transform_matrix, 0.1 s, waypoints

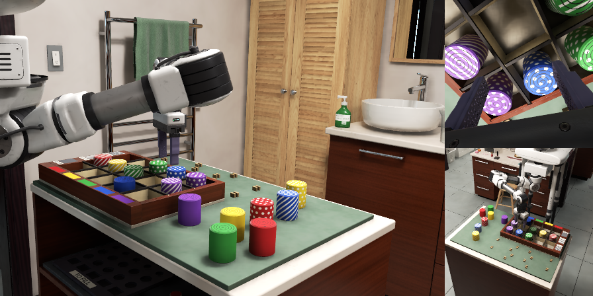R 658 74 124, 1 0 -100, 31 95 0, 76. Base. Camera -63 -834 405, 70 69 -22, 71 -71 3
matrix: -0.952 0.305 0.009 0.658 0.305 0.952 0.001 0.074 -0.009 0.004 -1.000 0.124; gripper: 0.076
base: 0.000 0.000 0.000

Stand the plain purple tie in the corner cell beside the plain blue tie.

matrix: -0.869 0.495 0.001 0.617 0.495 0.869 0.005 -0.019 0.001 0.005 -1.000 0.123
